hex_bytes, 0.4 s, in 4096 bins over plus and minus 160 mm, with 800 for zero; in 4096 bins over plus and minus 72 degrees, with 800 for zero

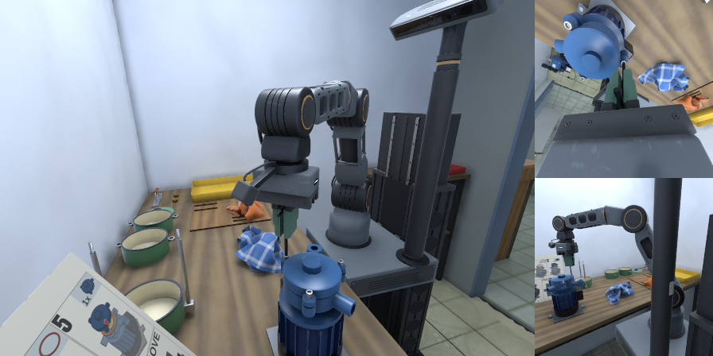R 27 202 365, 0 100 0, -90 0 43, 5. Base. Camera 445, -1 30 95, 100 2 0

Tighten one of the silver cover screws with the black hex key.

8038007F77FC8022B6FAA800800800
